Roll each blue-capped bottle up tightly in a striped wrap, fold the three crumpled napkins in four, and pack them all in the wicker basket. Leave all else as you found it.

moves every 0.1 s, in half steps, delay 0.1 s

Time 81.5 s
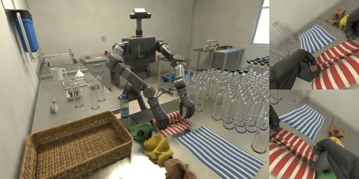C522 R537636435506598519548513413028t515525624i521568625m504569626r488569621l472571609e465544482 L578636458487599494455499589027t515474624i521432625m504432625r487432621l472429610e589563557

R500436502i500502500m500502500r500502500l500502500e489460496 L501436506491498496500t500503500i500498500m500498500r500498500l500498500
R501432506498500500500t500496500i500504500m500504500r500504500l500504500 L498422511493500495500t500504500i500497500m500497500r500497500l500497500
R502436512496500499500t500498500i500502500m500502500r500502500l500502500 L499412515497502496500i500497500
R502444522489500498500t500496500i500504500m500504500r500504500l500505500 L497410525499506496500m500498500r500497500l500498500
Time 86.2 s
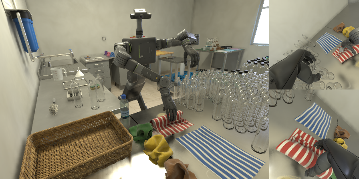C522 R552634457490597521542523412089t515495624i521599625m504598626r487599622l473598606e478542482 L594559502500600500462500593045t515483624i521423625m504423625r487423621l472421610e631523589

R495534507
R497524507
R499512504
hold
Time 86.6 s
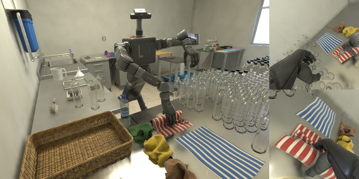C522 R552641459489597523541526413089t515495624i521599625m504598626r487599622l473598606e480547483 L594559502500600500462500593045t515483624i521423625m504423625r487423621l472421610e631523589

hold
hold
L498498502
hold
hold
R498496500
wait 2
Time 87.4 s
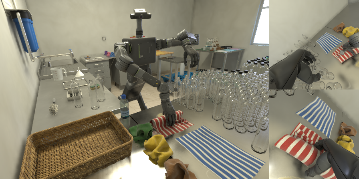C522 R552642458489597523541526413089t515495624i521599625m504598626r487599622l473598606e480547484 L594559502500600500462500593045t515483624i521423625m504423625r487423621l472421610e631523589

hold
Rt500505500i500495500m500496500r500495500l500495502
hold
Rt500505500i500496500m500496500r500495500l500495502
Rt500505500i500496500m500496500r500495500l499494501
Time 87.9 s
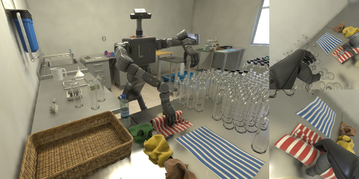C522 R552642458489597523541526413080t515500624i521594626m504595626r487594621l473591608e480547483 L594559502500600500462500593045t515483624i521423625m504423625r487423621l472421610e631523589

Rt500505500i500496500m500496500r500495500l499495501
Rt500505500i500496500m500495500r500495500l499498500
Rt500504500i500496500m500495500r500495500l500502499
Rt500504500i500496500m500495500r500495500
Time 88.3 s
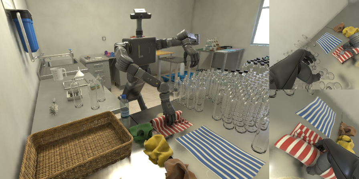C522 R552642458489597523541526413069t515505624i521589626m504589626r487588621l473583611e480547483 L594559502500600500462500593045t515483624i521423625m504423625r487423621l472421610e631523589

Rt500504500i500496500m500495500r500495500l499503498
Rt500504500i500496500m500495500r500495500l499507498
Rt500504500i500496500m500495500r500495500l499508498
Rt500505500i500495500m500495500r500495500
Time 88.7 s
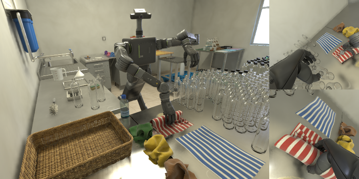C522 R552642458489597523541526413060t515509624i521584626m504583626r487583622l473585610e480547483 L594559502500600500462500593045t515483624i521423625m504423625r487423621l472421610e631523589

Ri500495500m500494500r500495500
Rt501500500i500495500r500495500
Ri500495500m500494499r500495500
Rt500501500i500495500m500494499r500495500
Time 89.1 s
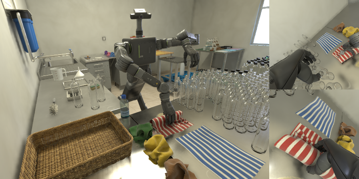C522 R552642458489597523541526413059t515506624i521580626m504580626r487580622l472590609e480547483 L594559501500600500462500593045t515483624i521423625m504423625r487423621l472421610e631523589

Rt500501500i500495500m500494499r500495500
Ri500494500m500494500r500495500
Rt500502500i500494500m500494500r500494500
Rt500502500i500494499m500494499r500494500
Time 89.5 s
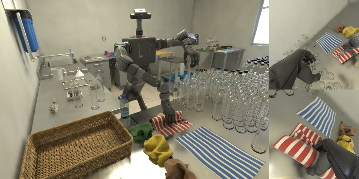C522 R552642458489597523541526413059t515502624i521576626m504576626r487575622l472590609e480547483 L594559502500600500462500593045t515483624i521423625m504423625r487423621l472421610e631523589

Ri500493499m500493499r500494500
Ri500493499r500494499
Rt499503501i500494500m500494500r501493499
Rt499509501i500497499m500498499r501495499
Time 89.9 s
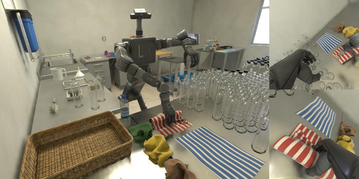C522 R552642458489597523541526413058t516499624i521572626m504572626r487571622l472590609e480547483 L594559501500600500462500593045t515483624i521423625m504423625r487423621l472421610e631523589

Rt500520500i499493498m501496498
Rt500531499i499489497m501494497l500499500
Rt500533498i499487497r500496499
Rl500499500
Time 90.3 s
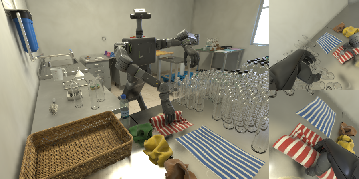C522 R552642459489597523541526413057t516500624i521571625m504572625r488571622l473589609e480547483 L594559502500600500462500593045t515483624i521423625m504423625r487423621l472421610e631523589

Rm500492498l500498501
hold
hold
Rl500501500
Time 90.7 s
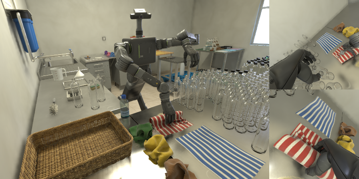C522 R552642459489597523541526413057t516500624i520572625m504572626r487570622l472588610e480547483 L594559502500600500462500593045t515483624i521423625m504423625r487423621l472421610e631523589

hold
hold
hold
R499498504498500498500
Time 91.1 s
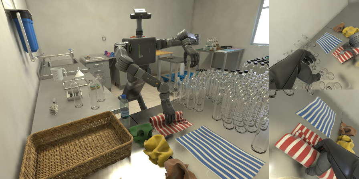C522 R552642458489597523541526413057t516500624i520572626m504572626r487570622l472588610e480547483 L594559501500600500462500593045t515483624i521423625m504423625r487423621l472421610e631523589

R497498507491500496500
R496496509486498493500
R495498513482498491500e489494498
R495498513478500490500
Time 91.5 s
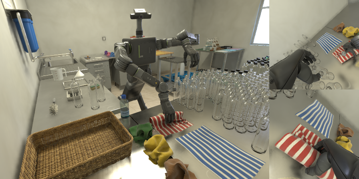C522 R551642459492598516543518411057t516501624i520573626m504572626r487570622l472588610e479547483 L594559501500600500462500593045t515483624i521423625m504423625r487423621l472421610e631523589

R493498516475500489500
R493498516475500487500
R493498514475500487500
R493496514475500487500
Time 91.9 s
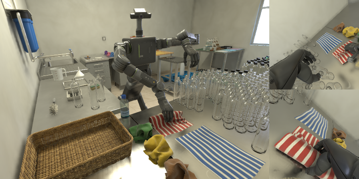C522 R551641461500600500543500410057t516501624i520573626m504572626r487570622l472588610e475548483 L594559502500600500462500593045t515483624i521423625m504423625r487423621l472421610e631522589

R495496513473500487500
R494496511473500487500
R494494511475500487500i500485497e493522504
R494494511475500487500
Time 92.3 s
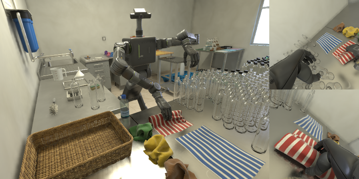C522 R550641462509598482542480412057t516501624i520573626m504572626r487570622l472588610e471553484 L594559502500600500462500593045t515483624i521423625m504423625r487423621l472421610e631522589

R494492511473500487500
R494492511473500487500i500485496
R496490513475500487500
R496490513475500489500
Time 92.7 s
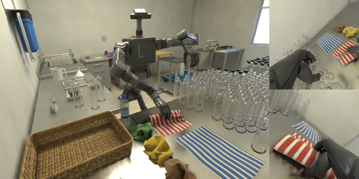C522 R549640464517592465540461417057t516500624i520572626m504572626r487569622l472588610e470558485 L594559501500600500462500593045t515483624i521423625m504423625r487423621l472421610e631523589

R496490513480500490500e506518507
R498488509482500491500t500532498e507510505
R499490506487500495500
hold
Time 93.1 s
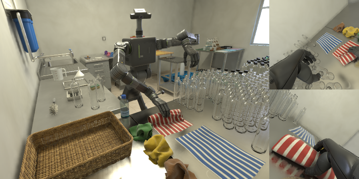C522 R549639465523585452537447423057t516500624i521572625m504572626r487569622l472588610e470562487 L594559501500600500462500593045t515483624i521423625m504423625r487423621l472421610e631523589

Rr500496499
hold
hold
hold
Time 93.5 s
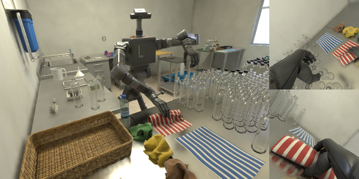C522 R549639465523584451536446424057t517499624i521571625m504571626r487569622l472588610e470563487 L594559501500600500462500593045t515483624i521423625m504423625r487423621l472421610e631523589

hold
hold
R498494500
hold
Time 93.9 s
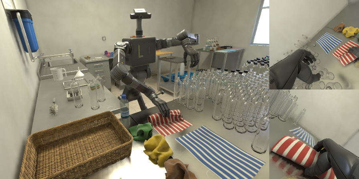C522 R549639465523584451536446424057t517499624i521570625m504570625r487568621l472588610e470563487 L594559502500600500462500593045t515483624i521423625m504423625r487423621l472421610e631523589

hold
hold
hold
hold
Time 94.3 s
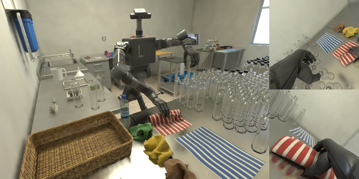C522 R549639465523584451536446424057t517499624i521570625m504570625r487568621l472588610e470563487 L594559502500600500462500593045t515483624i521423625m504423625r487423621l472421610e631523589

hold
hold
hold
hold
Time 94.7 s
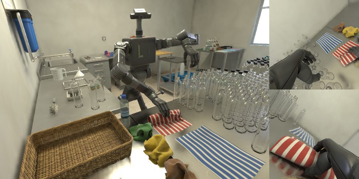C522 R549639465523584451536446424057t516499624i521570625m504570625r487568621l472588610e470563487 L594559502500600500462500593045t515483624i521423625m504423625r487423621l472421610e631523589

hold
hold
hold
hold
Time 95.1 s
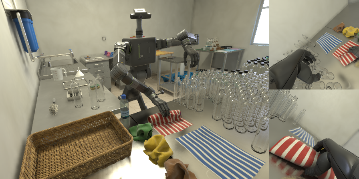C522 R549639465523584451536446424057t516499624i521570625m504570625r487568621l472588610e470563487 L594559502500600500462500593045t515483624i521423625m504423625r487423621l472421610e631523589

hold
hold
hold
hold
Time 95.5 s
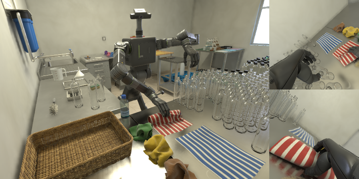C522 R549639465523584451536446424057t516499624i521570625m504570625r487568621l472588610e470563487 L594559501500600500462500593045t515483624i521423625m504423625r487423621l472421610e631523589

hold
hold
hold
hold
